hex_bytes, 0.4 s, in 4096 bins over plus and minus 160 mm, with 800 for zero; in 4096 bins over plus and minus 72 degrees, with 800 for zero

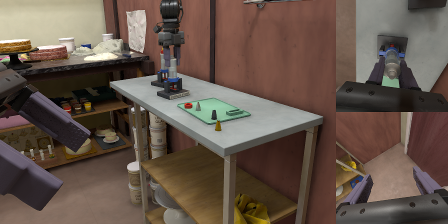R -109 126 243, 73 68 2, 4 -2 -100, 94. L 10 192 1160, 0 100 0, 86 0 50, 34. Base. Camera 330, -1 33 94, 100 4 0

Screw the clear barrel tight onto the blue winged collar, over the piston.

8008008008008008000008078098087FE801CFEAB7800800800
